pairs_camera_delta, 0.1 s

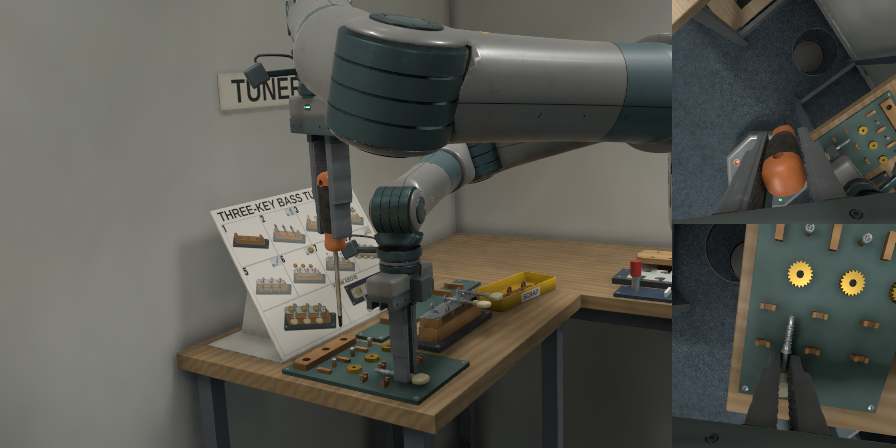R 109 232 1149, 6 98 18, 57 -19 80, 10. L -3 3 930, 7 98 19, -44 -14 89, 33. Base. Camera 475, -6 -98 -19

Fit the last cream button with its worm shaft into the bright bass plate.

R: position x=+14 y=-27 z=+6 rotation rx=+0.1 ry=+0.5 rz=+0.0 grip=-10 | L: position x=+0 y=+0 z=+0 grip=-10 | base forward=+0 left=+0 turn_left=+0.0
